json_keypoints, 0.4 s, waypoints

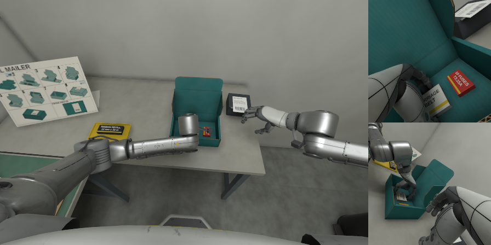R 536 -261 153, 22 26 -94, 60 73 34, 54, tips 13 16 134, 25 86 135, 7 86 135, -11 86 132. L 589 -11 19, 0 0 -100, -100 2 0, 65, tips 12 -9 134, 26 -90 136, 7 -89 135, -11 -45 63. Base. Head 3 53. Camera 129 2 709, 59 4 -80, 6 -100 0
{"right": {"points": [510.7, -292.2, 266.4, 514.4, -287.8, 140.9, 558.5, -233.9, 165.9], "thumb": [12.8, 15.5, 134.1], "index": [25.1, 85.7, 135.1], "middle": [6.7, 85.7, 135.1], "ring": [-11.3, 86.2, 131.5]}, "left": {"points": [588.8, -11.7, 138.7, 547.0, -10.6, 18.6, 631.5, -12.1, 18.9], "thumb": [11.7, -8.8, 134.0], "index": [25.9, -89.8, 135.6], "middle": [7.2, -89.3, 135.3], "ring": [-10.8, -45.2, 62.5]}, "base": [0.0, 0.0, 0.000], "head": [0.058, 0.931]}

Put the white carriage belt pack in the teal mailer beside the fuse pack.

{"right": {"points": [510.9, -291.8, 266.5, 514.8, -287.4, 141.1, 558.7, -233.7, 166.0], "thumb": [13.1, 15.8, 134.1], "index": [25.1, 85.6, 135.1], "middle": [6.9, 85.8, 135.0], "ring": [-11.3, 86.0, 131.5]}, "left": {"points": [589.5, -11.5, 139.4, 542.9, -10.4, 19.6, 635.5, -12.1, 19.3], "thumb": [11.7, -7.8, 134.0], "index": [25.9, -94.6, 135.5], "middle": [6.4, -97.9, 134.7], "ring": [-10.8, -43.3, 70.8]}, "base": [0.1, 0.0, -0.001], "head": [0.060, 0.931]}
